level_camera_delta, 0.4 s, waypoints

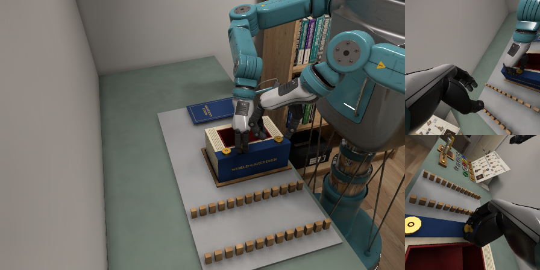R 86 621 697, 0 100 0, -30 0 -95, 16, tips 14 30 124, 24 61 125, 8 61 125. L 132 437 527, 0 100 0, 99 0 -16, 35, tips 16 -22 124, 24 -72 126, 7 -72 125. Base. Camera 748, -3 64 77, 100 5 0

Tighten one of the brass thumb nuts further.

R500500499500521501485t509534485i497483494m498483492 L500500500500500500501t500500500i500500500m500500500
